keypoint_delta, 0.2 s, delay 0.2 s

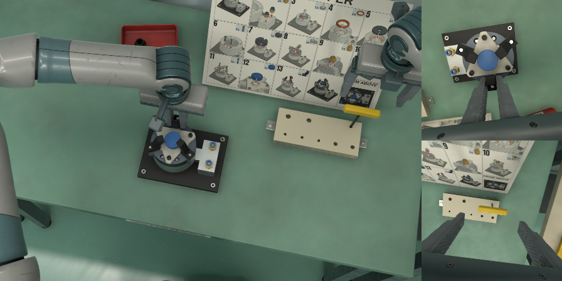R 345 1115 477, 0 100 0, 98 0 -19, 105. L -63 1206 454, 0 100 0, -98 0 20, 18. Base. Camera 1328, 1 95 32, 100 -1 0

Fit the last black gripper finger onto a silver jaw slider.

R500500500 L500500500479500504521500496 B500500500
